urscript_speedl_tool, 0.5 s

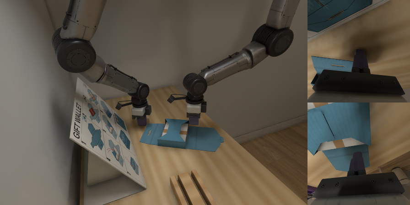R 130 465 634, 0 100 0, 25 0 97, 0. L -101 503 706, -2 100 1, 25 0 97, 0. Base. Camera 516, -4 49 87, 100 9 0

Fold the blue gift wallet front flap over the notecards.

speedl(in_tool([-0.001, -0.003, 0.067, 0.00, 0.00, -0.02]), a=5) # right
rq_move(254) # right
speedl(in_tool([0.000, 0.000, 0.000, 0.00, 0.00, 0.00]), a=5) # left
rq_move(255) # left
set_base([0.000, 0.000, 0.000])
